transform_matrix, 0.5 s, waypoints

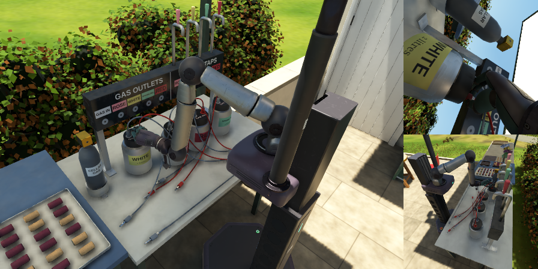R 582 246 224, 92 -40 -5, 40 90 15, 9, tips 10 34 124, 25 59 126, 5 58 125, -10 43 56, -22 41 51. Base. Camera -287 766 993, 53 -57 -62, -70 -71 5
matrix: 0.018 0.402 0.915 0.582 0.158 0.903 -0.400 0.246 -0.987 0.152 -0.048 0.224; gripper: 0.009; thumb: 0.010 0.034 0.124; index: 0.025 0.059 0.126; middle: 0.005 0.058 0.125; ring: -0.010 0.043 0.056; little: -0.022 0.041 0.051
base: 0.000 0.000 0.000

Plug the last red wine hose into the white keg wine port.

matrix: 0.000 0.405 0.914 0.582 0.152 0.904 -0.400 0.246 -0.988 0.139 -0.062 0.229; gripper: 0.000; thumb: 0.018 0.063 0.112; index: 0.021 0.043 0.120; middle: 0.005 0.045 0.119; ring: -0.010 0.044 0.055; little: -0.021 0.041 0.051
